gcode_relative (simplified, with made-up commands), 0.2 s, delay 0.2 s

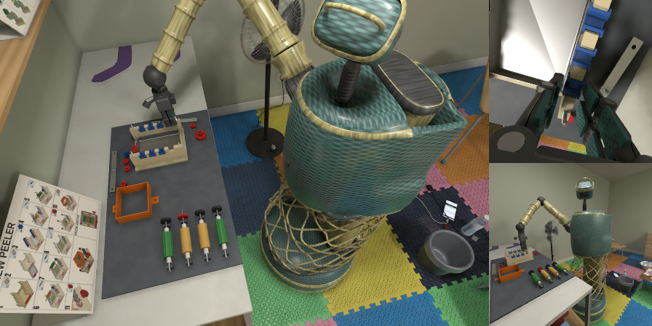R 613 -402 106, -1 1 -100, 3 -100 -1, 31. Base. Camera 434 569 1012, -9 -58 -81, -98 20 -4

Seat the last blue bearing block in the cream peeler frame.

G91 G1 X34.4 Y11.4 Z14.8 A1.0 B-0.1 C14.2 S30.8
